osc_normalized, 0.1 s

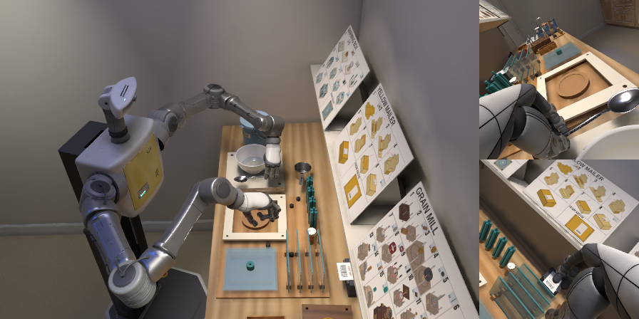R 622 -98 352, 14 10 -99, 80 57 17, 40, tips 14 23 134, 26 79 135, 7 79 135, -11 44 71. L 471 395 90, -13 -6 -99, -42 91 0, 2, tips 17 -41 134, 24 -58 136, 7 -59 135, -11 -58 131. Base. Camera 977 -1056 1432, -31 71 -63, 93 36 -6

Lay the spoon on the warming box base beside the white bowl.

[0.000, 0.000, 0.000, 0.000, 0.000, 0.000, 0.23, 0.000, 0.000, 0.000, 0.000, 0.000, 0.000, 0.000, 0.000, 0.000, 0.000, 0.000, 0.000, -0.005, -0.004, -0.016, 0.007, 0.004, -0.037, 1.00, 0.000, 0.000, 0.000, 0.000, 0.000, 0.000, 0.000, 0.000, 0.000, 0.000, 0.000, 0.000, 0.000, 0.000, 0.000]
